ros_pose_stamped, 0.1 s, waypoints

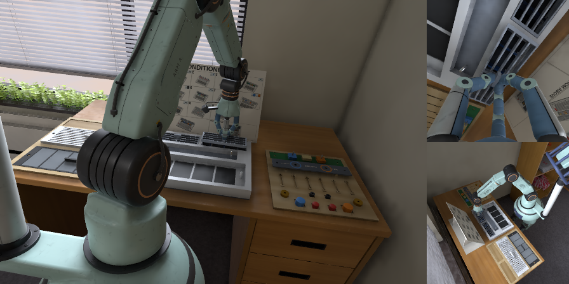R 444 -152 78, -4 1 -100, 100 1 -4, 3, tips 0 -13 146, 7 5 144, -6 5 144. Base. Camera -364 -177 562, 84 7 -54, 13 -99 7
pose: {position: {x: 0.4439, y: -0.1522, z: 0.0784}, orientation: {x: -0.703, y: -0.711, z: 0.010, w: 0.016}}
gripper: {position: 0.0032}
thumb: {thumb_x: 0.0000, thumb_y: -0.0128, thumb_z: 0.1460}
index: {index_x: 0.0067, index_y: 0.0052, index_z: 0.1439}
middle: {middle_x: -0.0055, middle_y: 0.0051, middle_z: 0.1444}
base: {forward: 0.0000, left: 0.0000, turn_left: 0.000}

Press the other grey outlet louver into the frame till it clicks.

pose: {position: {x: 0.4439, y: -0.1543, z: 0.0695}, orientation: {x: -0.703, y: -0.711, z: 0.012, w: 0.013}}
gripper: {position: 0.0078}
thumb: {thumb_x: 0.0000, thumb_y: 0.0082, thumb_z: 0.1340}
index: {index_x: -0.0113, index_y: -0.0068, index_z: 0.1288}
middle: {middle_x: 0.0134, middle_y: -0.0079, middle_z: 0.1283}
base: {forward: 0.0005, left: 0.0001, turn_left: 0.001}
